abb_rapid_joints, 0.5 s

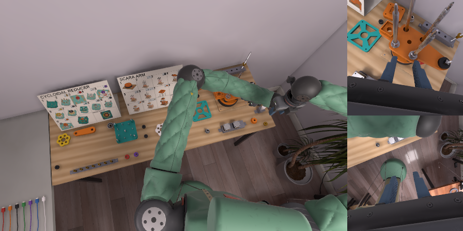R joints 136 58 -118 134 115 -84 56, 527 -243 521, -1 0 -100, 21 -98 0, 35. L joints 97 -6 -116 87 -110 92 -42, 748 -218 225, 48 42 -77, 66 -75 0, 35. Torso joints 791. Base. Camera 170 178 1329, 35 3 -94, 8 -100 0
T_ROB_R: MoveAbsJ [135.7,58.4,-117.6,133.7,114.8,-84.3,56.3], vmax, fine, tool0;
T_ROB_R: g_MoveTo 35.1;
T_ROB_L: MoveAbsJ [96.6,-6.1,-115.7,87.4,-110.3,92.2,-42.4], vmax, fine, tool0;
T_ROB_L: g_MoveTo 35.0;
Set_torso [790.7];
Set_base [0.0,0.0,0.0];

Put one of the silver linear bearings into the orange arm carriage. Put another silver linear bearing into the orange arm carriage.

T_ROB_R: MoveAbsJ [135.7,58.5,-117.6,133.8,114.7,-84.3,56.2], vmax, fine, tool0;
T_ROB_L: MoveAbsJ [93.5,-2.8,-114.3,90.5,-102.1,101.3,-22.8], vmax, fine, tool0;
T_ROB_L: g_MoveTo 46.0;
